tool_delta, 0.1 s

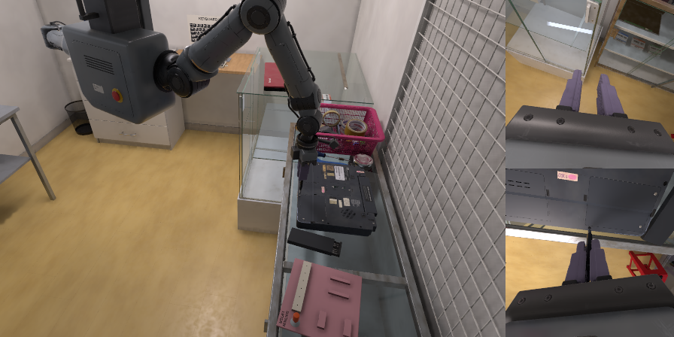R 184 676 859, 0 100 0, 17 0 -99, 9. L -383 593 1592, 74 67 3, 4 0 -100, 26. Base. Camera 1758, 1 60 80, 100 -2 0

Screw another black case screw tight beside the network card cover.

R501500500500500446492 L500500500 B500500500
